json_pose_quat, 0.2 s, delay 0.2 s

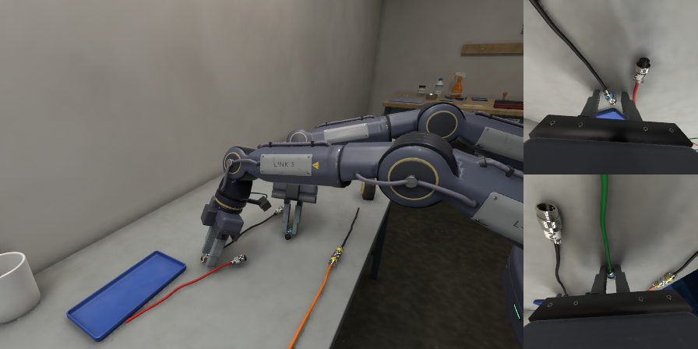R 640 85 865, -12 49 -87, -97 -25 0, 14. L 751 267 865, 24 33 -91, -80 60 1, 38. Camera 380 627 1275, 49 -78 -40, -85 -53 -2
{"right": {"position": [0.640, 0.085, 0.865], "rotation": [0.159, -0.762, 0.593, 0.205], "gripper": 0.014}, "left": {"position": [0.751, 0.267, 0.865], "rotation": [0.185, -0.436, 0.875, 0.096], "gripper": 0.038}}

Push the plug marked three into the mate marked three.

{"right": {"position": [0.640, 0.086, 0.865], "rotation": [0.158, -0.763, 0.593, 0.205], "gripper": 0.000}, "left": {"position": [0.752, 0.267, 0.865], "rotation": [0.186, -0.437, 0.875, 0.096], "gripper": 0.000}}
